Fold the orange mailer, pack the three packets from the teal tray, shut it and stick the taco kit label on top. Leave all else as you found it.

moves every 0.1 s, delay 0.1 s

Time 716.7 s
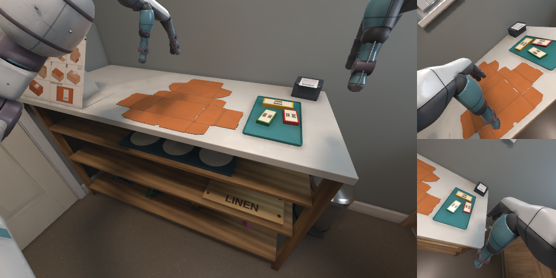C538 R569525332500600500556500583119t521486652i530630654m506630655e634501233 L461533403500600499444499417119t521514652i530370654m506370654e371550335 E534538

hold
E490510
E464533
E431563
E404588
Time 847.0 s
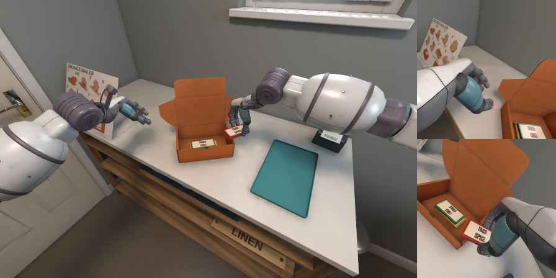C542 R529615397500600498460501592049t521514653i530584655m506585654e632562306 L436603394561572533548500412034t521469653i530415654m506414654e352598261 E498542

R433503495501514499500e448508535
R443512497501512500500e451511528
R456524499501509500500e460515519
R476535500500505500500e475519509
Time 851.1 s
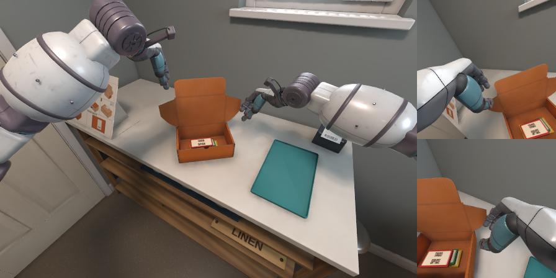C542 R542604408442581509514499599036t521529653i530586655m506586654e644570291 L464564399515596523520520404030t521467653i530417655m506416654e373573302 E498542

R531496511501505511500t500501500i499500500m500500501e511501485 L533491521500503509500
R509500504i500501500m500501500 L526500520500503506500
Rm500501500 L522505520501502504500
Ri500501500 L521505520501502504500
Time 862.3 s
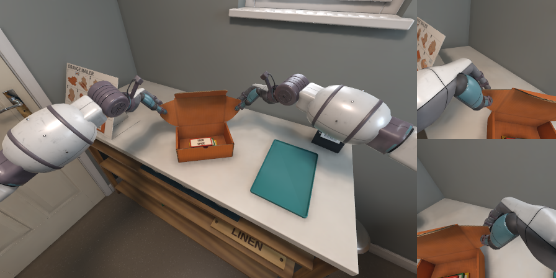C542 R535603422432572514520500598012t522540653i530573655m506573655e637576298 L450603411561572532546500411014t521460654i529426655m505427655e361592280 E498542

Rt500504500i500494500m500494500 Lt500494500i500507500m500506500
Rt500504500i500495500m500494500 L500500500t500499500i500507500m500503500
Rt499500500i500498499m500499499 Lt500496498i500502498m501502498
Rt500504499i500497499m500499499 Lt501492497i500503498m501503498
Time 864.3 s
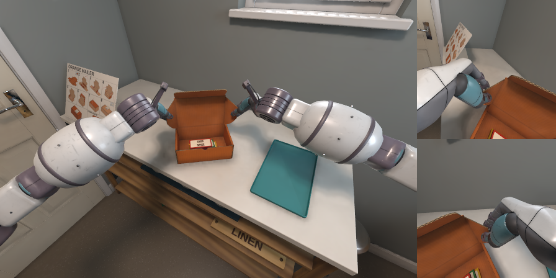C542 R529603408444571542560500580000t522546652i530567655m506564653e635584297 L459603398542572556580500440000t522453653i530432654m506435653e372603285 E498542

R479505492500513499500 L524504497500487500500e534511522
R481506493500510499500 L521505498499490500500
R484508493499507500500 L518508496499493500500
R488510492499504500500 L515511494499496500500t496492498
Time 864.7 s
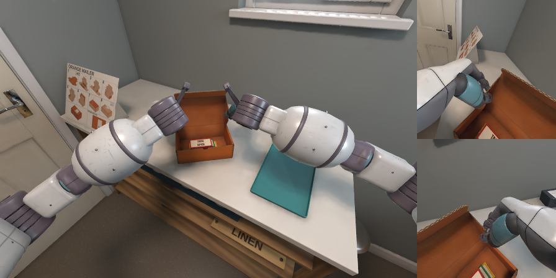C542 R522604404454571553575499566003t525543654i530568656m506564653e625590303 L467603396529571564591500458002t525455653i529428655m506436653e386608294 E498542

R491514491 L513514493
R493516492498499500500e499504499 L511517492498502500500
R495518492t496512496i499487495 L509519492
R497519493498499501500 L507520493
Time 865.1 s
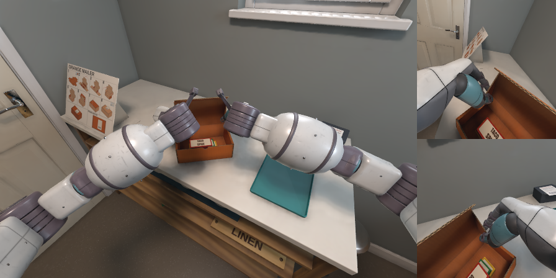C542 R520607400457571557579499561005t525542654i531571656m506564653e622593304 L469606393525571566593501464006t524457654i530426656m506436653e390611295 E498542

R498520494499505508500 L505520494e495505492
R499519494500511515500 L504518496498504500500
R500516494504511516500 L502514497498505500500
R502514495509508514500e503521482 L500512497498505500500
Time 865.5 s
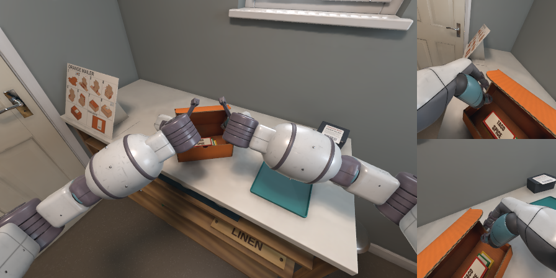C542 R521613397455565562585508552003t521543653i530570656m506564653e621599300 L470612389525571566593501463005t521457654i530426656m506436653e388613291 E498542

R503512496514504510500t503510498i499487496e505522477 L498509497499506499500
R505512497517502507500e501533469 L497507498499507499500
R505511497520502505500e495544463 L495506499499507500500
R505510498521503503500e490545462 L494505500499508500500
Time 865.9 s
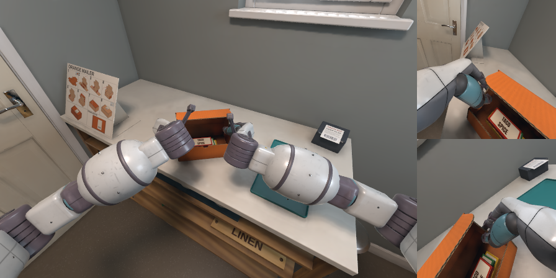C542 R522616395453544577587512547001t521544653i530568656m506565653e622610290 L469615387529571564591501458005t520457654i530427656m506436653e384614287 E498542

R503506499515502501500e491529475 L497504501t502491497i500513496
hold
L501502500
R500502501
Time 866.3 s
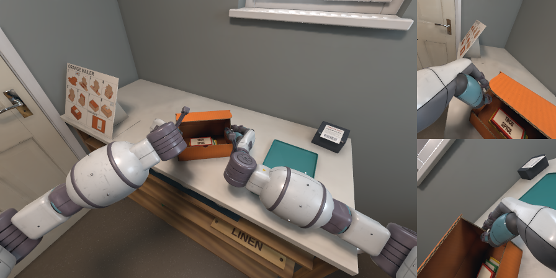C542 R524617395455526585589505546000t523545653i530566655m506564653e620622280 L467616387533571562588501452004t521456653i531428656m506436653e380612284 E498542

Lt501493498i499509497
Lt500498499i500503499
Rt499509497 L502502499t500501500i500499500
Lm500499500
L501501499t500501500i500499500m500498500
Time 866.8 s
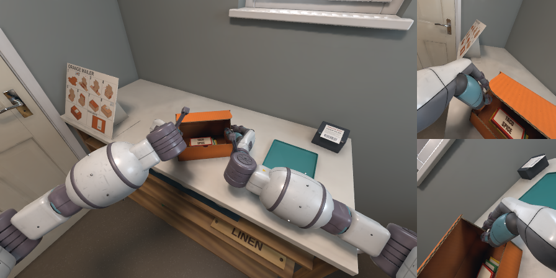C542 R524618395454526585589505546000t523545653i530566655m506564653e619622279 L467616386533571562588501452006t521458653i531427656m506436653e379613284 E498542

L501501498499501500500t500501500
L501501495t500503500i500498499m500496500
L501501485t500506500i500494499m500490501
L499499476500501501500t500508500i499490499m500486501e491500491
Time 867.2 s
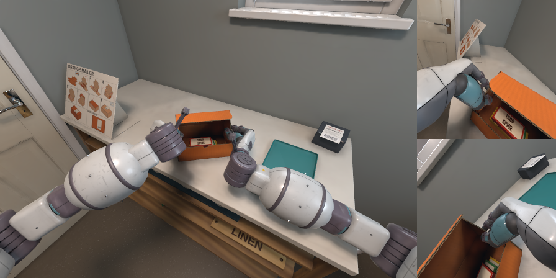C542 R524618395454526585589505546000t523545653i530566655m506564653e619622279 L467616384534572561587500451011t521460653i531424656m506433653e379613283 E498542

L486488476499504504500t500510500i499488498m500486501e478487489
L472474483497508507500t500511500i499490499m500486501e466473489
L469461494495514512500t500511500i499492500m500487501e464460496
L476453505493518516500t500510500i500494501m500488501e471452506
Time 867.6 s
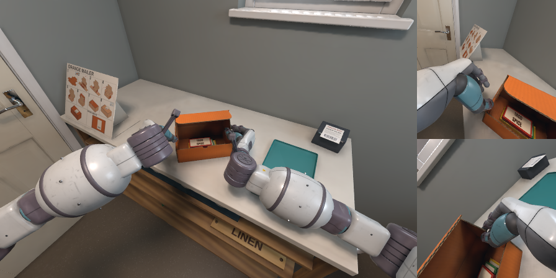C542 R524618395454526585589505546000t523545653i530565655m506565653e619622279 L460609375533576556583506444037t521471653i530411654m506416654e370607279 E498542

L492447513491522519500t500506500m500493500e486450521
L509447518491524521500t501502500e501453533
Rt498508497m500498499 L526456520491524522500e517459543
L538465522492523521500e529464547
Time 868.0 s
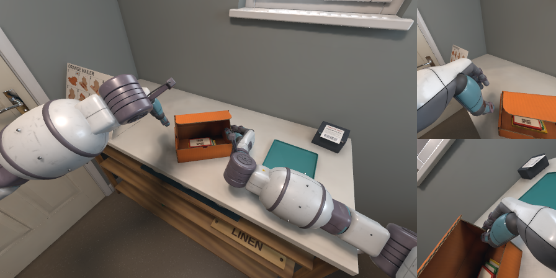C542 R524618395454526585589505546000t523545653i530565655m506565653e619623280 L459588380523590536555518419051t521478653i530407655m506406655e364587287 E498542

L548479522493522519500e538472546
L553491521494519517500e543479543
L552501517495514513500e542486535
L547508512497511509500e538493527
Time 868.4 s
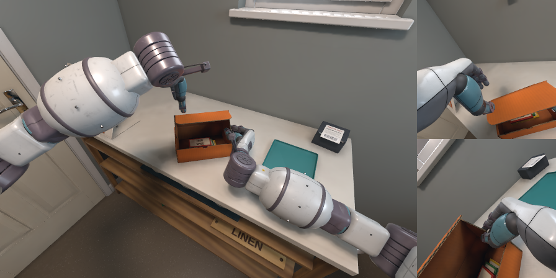C542 R524618395454526585589505546000t522544653i530564655m506564653e619623279 L479580389505598521522519405051t522478653i530407655m506406655e379574307 E498542

R501500500500500500500 L541512509498508506500e532498520
L535515507498506505500
L521508504
L508504501
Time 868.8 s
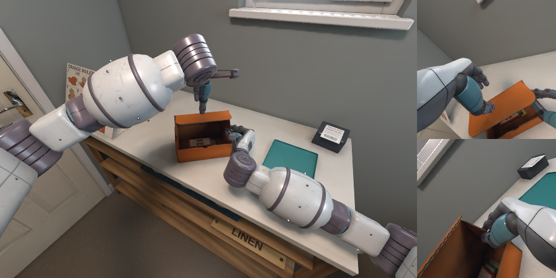C542 R524618395455526585589505546000t522544653i530564655m506564653e619623279 L495585392498599517509517402051t522478653i530407655m506406655e394572317 E498542

hold
hold
hold
hold
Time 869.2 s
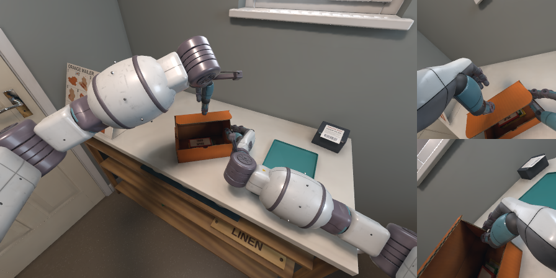C542 R524618395455526585589505546000t522544653i530564654m506564653e619623279 L496585392498598517510517402051t522478653i530407655m506406655e396572318 E498542

L500500500
L499500499
hold
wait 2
L501505496500501500500
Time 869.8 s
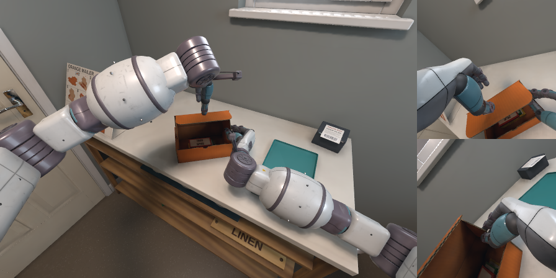C542 R524618395455526585589505546000t522544653i530564655m506564653e619623279 L495585392498598517510517402051t522478653i530407655m506406655e396572317 E498542

L501509493
L501511493
L501510496
L500511498501500500500
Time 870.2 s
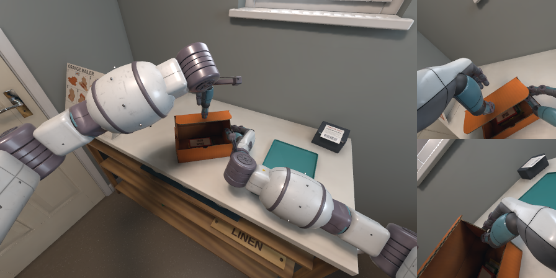C542 R524618395455526585589505546000t522544653i530564655m506564653e619623279 L496588390498598518509518402051t522478653i530407655m506406655e395574316 E498542

L500511499
L500510500502500500500
L500509500t499500500
L500509500502500501500
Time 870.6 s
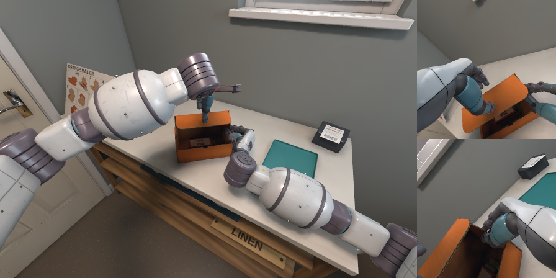C542 R524618395455526585589505546000t522544653i530564655m506564653e619623279 L496593389498598519509519402051t522478653i530407655m506406655e394577315 E498542

L500508501e498501498
L499507502502500500500e497500498
L499505503t500501500
L499505502t500501500
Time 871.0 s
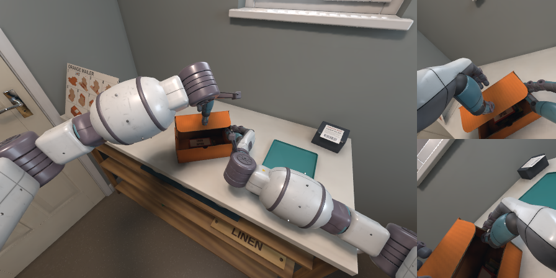C542 R524618395455526585589505546000t522544653i530564654m506564653e619623279 L496596390498598522509522403050t521477653i530407655m506406655e393578315 E498542

R500500500
hold
hold
Rt499505499i500496498m500499500
R500500499t500499500i500499500m500499500e497506495
